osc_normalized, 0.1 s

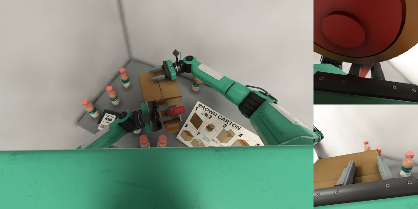R 633 13 316, -18 97 -18, 98 18 0, 50. L 333 -69 454, -4 -87 49, 88 20 43, 22. Base. Head -1 59. Camera 118 -1 863, 51 -1 -86, -2 -100 0

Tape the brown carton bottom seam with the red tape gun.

[0.000, 0.000, 0.000, 0.000, 0.000, 0.000, 0.08, 0.011, -0.001, -0.070, 0.006, -0.021, 0.004, 1.00, 0.000, 0.000, 0.000, 0.000, 0.000]
